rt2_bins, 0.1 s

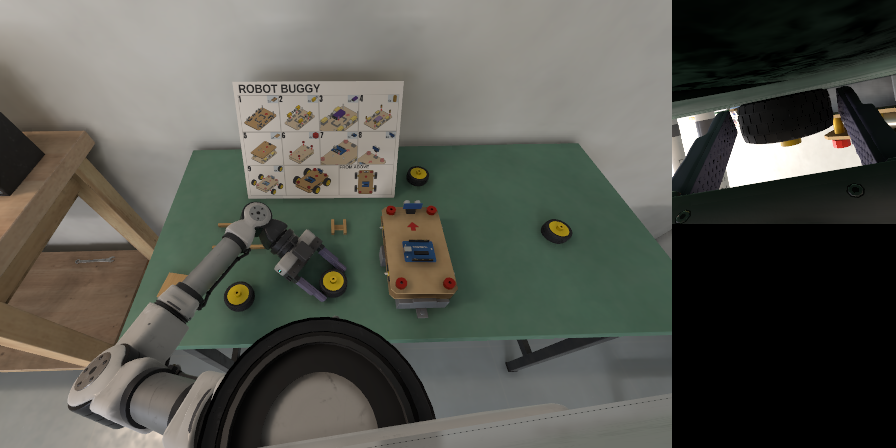R 521 -34 16, -58 -70 -42, 77 -64 0, 76. Base. Head -7 54. Camera 242 -9 634, 58 -7 -81, -13 -99 0

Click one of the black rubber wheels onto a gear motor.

0 128 128 128 128 128 128 172 128 128 128 128 128
